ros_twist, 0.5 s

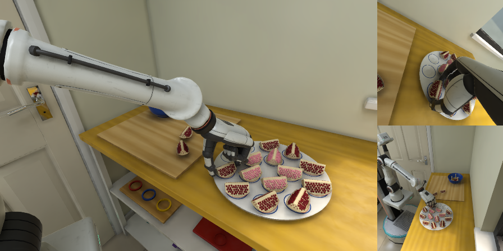R 593 3 40, -1 0 -100, 100 -9 -1, 45, tips 21 21 177, 21 112 178, 9 63 91, -14 60 81, -31 59 74. Base. Camera 282 -365 452, 41 77 -48, 86 -51 -9

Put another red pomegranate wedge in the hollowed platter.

twist: {linear: {x: 0.000, y: 0.002, z: 0.020}, angular: {x: 0.00, y: 0.00, z: 0.01}}
gripper: {position: 0.048}
thumb: {thumb_x: 0.000, thumb_y: 0.000, thumb_z: 0.000}
index: {index_x: 0.000, index_y: 0.000, index_z: 0.000}
middle: {middle_x: 0.000, middle_y: -0.003, middle_z: 0.020}
ring: {ring_x: 0.000, ring_y: -0.001, ring_z: 0.016}
little: {little_x: 0.002, little_y: -0.006, little_z: 0.011}
cmd_vel: {linear: {x: 0.000, y: 0.000}, angular: {z: 0.000}}
